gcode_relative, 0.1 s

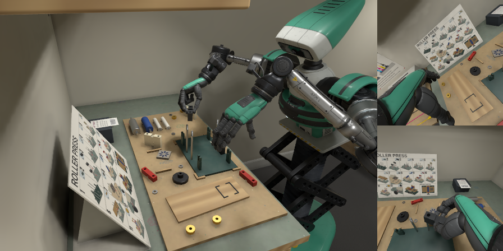R 565 -90 987, 21 50 -84, 92 -39 0, 12, tips 15 31 124, 24 59 125, 6 59 125, -10 42 56, -22 42 51. L 558 237 1041, 0 0 -100, -100 0 0, 96, tips 15 12 123, 21 -106 124, 4 -106 125, -12 -107 122, -28 -104 102. Base. Camera 898 767 1415, -31 -82 -47, -94 35 1

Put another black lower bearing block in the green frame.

T1 G91 G1 X6.7 Y15.7 Z13.1 A0.1 B-0.1 C5.5 S0.0
